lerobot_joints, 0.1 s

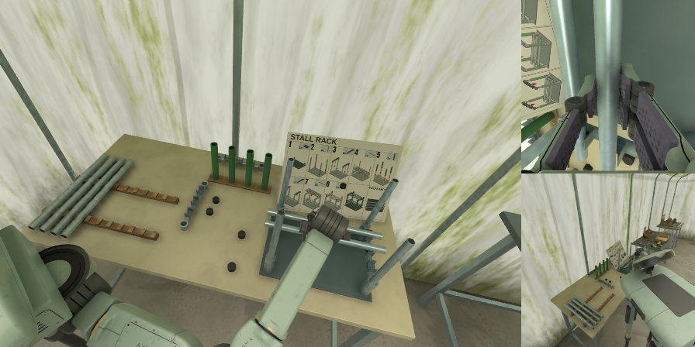R joints 76 91 -68 83 -81 86 69, 783 -274 105, 41 24 -88, -76 -44 -47, 21. Torso joints 569. Base. Camera 313 -408 781, 57 44 -70, 67 -74 9
{"j1.pos": 75.6, "j2.pos": 90.8, "j3.pos": -67.6, "j4.pos": 83.3, "j5.pos": -81.5, "j6.pos": 86.0, "j7.pos": 69.1, "grip.pos": 17, "t1.pos": 568.7, "forward.pos": 0.0, "left.pos": 0.0, "turn_left.pos": 0.0}

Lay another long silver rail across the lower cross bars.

{"j1.pos": 76.0, "j2.pos": 90.2, "j3.pos": -68.2, "j4.pos": 84.2, "j5.pos": -82.2, "j6.pos": 85.3, "j7.pos": 69.2, "grip.pos": 0, "t1.pos": 568.8, "forward.pos": 0.0, "left.pos": 0.0, "turn_left.pos": 0.0}
